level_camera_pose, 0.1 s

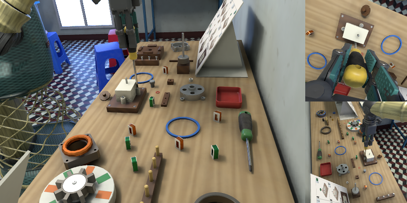R -87 215 736, 3 100 2, 16 -2 99, 31. Camera 423, -4 51 86, 100 8 0
R478554434503600502516498599031

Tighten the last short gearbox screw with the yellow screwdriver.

R479555435502600500562499579021
